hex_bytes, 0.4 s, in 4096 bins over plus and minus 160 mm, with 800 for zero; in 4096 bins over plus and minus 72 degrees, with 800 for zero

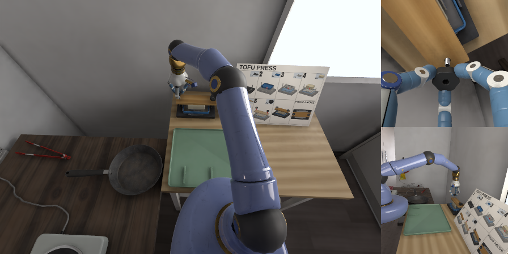R -62 646 654, -5 99 9, -90 -1 -44, 28, tips 0 -20 146, 20 11 146, -20 12 146. Base. Camera 772, 0 83 56, 100 0 0

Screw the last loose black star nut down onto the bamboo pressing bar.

81A7FD7FF7F68335EAE85800800800800800800800800800800800800
